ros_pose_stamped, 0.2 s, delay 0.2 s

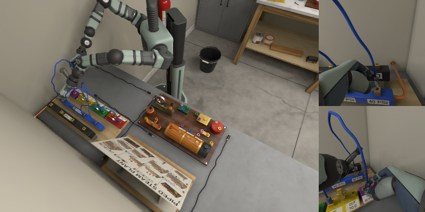R 623 24 176, 16 76 -63, 98 -20 0, 3, tips 13 29 104, 13 50 105, 6 38 52, -8 37 46. L 763 146 128, 65 -24 -72, -46 -88 -11, 2, tips 12 -30 104, 13 -51 106, 5 -38 53, -9 -36 47. Base. Camera 360 962 994, -15 -49 -86, -93 37 -5
right_pose: {position: {x: 0.6229, y: 0.0238, z: 0.1756}, orientation: {x: -0.699, y: -0.570, z: -0.337, w: 0.272}}
right_gripper: {position: 0.0029}
right_thumb: {thumb_x: 0.0127, thumb_y: 0.0286, thumb_z: 0.1039}
right_index: {index_x: 0.0131, index_y: 0.0505, index_z: 0.1047}
right_middle: {middle_x: 0.0059, middle_y: 0.0377, middle_z: 0.0525}
right_ring: {ring_x: -0.0084, ring_y: 0.0367, ring_z: 0.0463}
left_pose: {position: {x: 0.7631, y: 0.1457, z: 0.1275}, orientation: {x: 0.896, y: -0.239, z: 0.373, w: 0.037}}
left_gripper: {position: 0.0021}
left_thumb: {thumb_x: 0.0116, thumb_y: -0.0298, thumb_z: 0.1040}
left_index: {index_x: 0.0129, index_y: -0.0509, index_z: 0.1058}
left_middle: {middle_x: 0.0052, middle_y: -0.0381, middle_z: 0.0528}
left_ring: {ring_x: -0.0087, ring_y: -0.0359, ring_z: 0.0468}
base: {forward: 0.0000, left: 0.0000, turn_left: 0.000}

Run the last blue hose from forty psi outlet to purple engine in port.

right_pose: {position: {x: 0.6227, y: 0.0239, z: 0.1756}, orientation: {x: -0.699, y: -0.570, z: -0.337, w: 0.272}}
right_gripper: {position: 0.0000}
right_thumb: {thumb_x: 0.0137, thumb_y: 0.0373, thumb_z: 0.1014}
right_index: {index_x: 0.0142, index_y: 0.0414, index_z: 0.1016}
right_middle: {middle_x: 0.0058, middle_y: 0.0378, middle_z: 0.0525}
right_ring: {ring_x: -0.0083, ring_y: 0.0363, ring_z: 0.0466}
left_pose: {position: {x: 0.7632, y: 0.1440, z: 0.1272}, orientation: {x: 0.896, y: -0.239, z: 0.372, w: 0.037}}
left_gripper: {position: 0.0000}
left_thumb: {thumb_x: 0.0136, thumb_y: -0.0418, thumb_z: 0.1001}
left_index: {index_x: 0.0148, index_y: -0.0379, index_z: 0.1015}
left_middle: {middle_x: 0.0051, middle_y: -0.0376, middle_z: 0.0531}
left_ring: {ring_x: -0.0087, ring_y: -0.0359, ring_z: 0.0467}
